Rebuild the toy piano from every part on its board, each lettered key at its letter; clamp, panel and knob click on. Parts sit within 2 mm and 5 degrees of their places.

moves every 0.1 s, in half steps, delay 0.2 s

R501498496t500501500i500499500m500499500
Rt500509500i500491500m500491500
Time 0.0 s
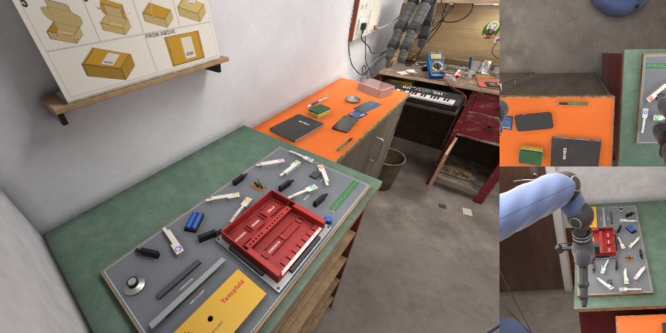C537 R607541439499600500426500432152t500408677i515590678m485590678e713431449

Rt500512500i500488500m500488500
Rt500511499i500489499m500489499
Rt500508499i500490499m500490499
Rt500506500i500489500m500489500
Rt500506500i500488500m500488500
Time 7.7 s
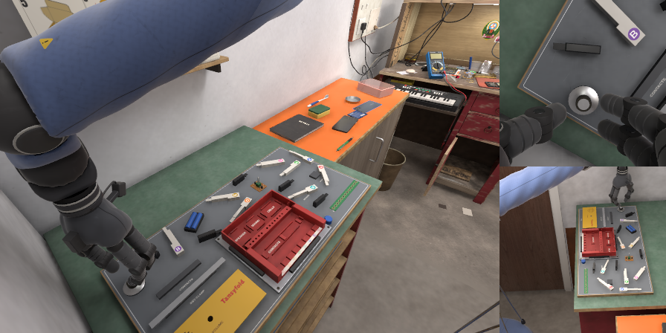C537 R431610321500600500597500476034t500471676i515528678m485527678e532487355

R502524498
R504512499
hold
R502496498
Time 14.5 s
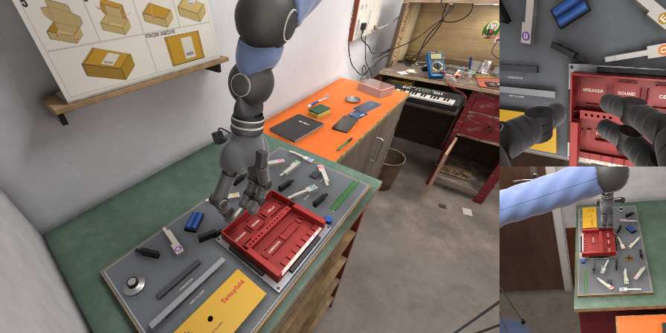C537 R488597347486598485569521570034t500471677i515527678m485527678e569463427

hold
hold
R501496496502500500500t500492500i500508500m500509500
R501496496502500498500t500483500i500517500m500517500
R501498496505500497500t500481500i500519500m500519500
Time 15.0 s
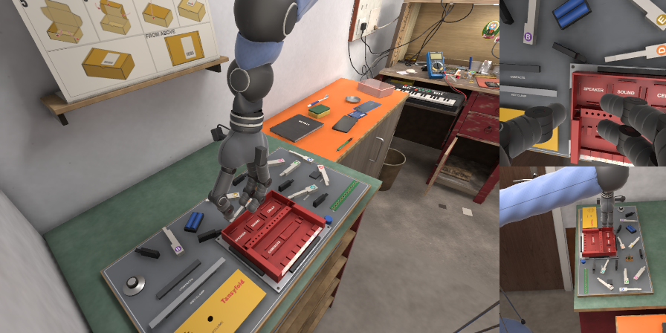C537 R488596347486598485569521570034t500471677i515528678m485527678e570462427

R498498498507500495500
R499498496510500492500
R499496494510500490500
R497498493512500490500
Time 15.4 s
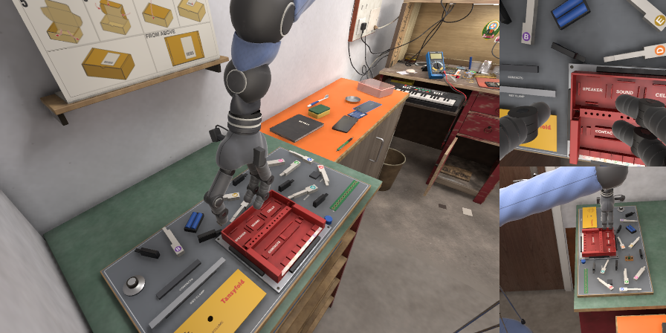C537 R487596347488599488569517570071t500452677i515546678m485546678e568461424

R497498493512500490500e468488450
R499496496512500490500
R499494494509500494500
R501496496505500495500
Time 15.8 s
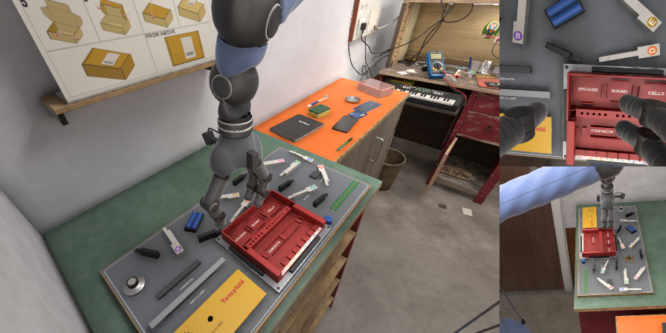C537 R487596347495600495570507571075t500450677i515548678m485548678e562458415

R500498498503500496500
hold
hold
hold
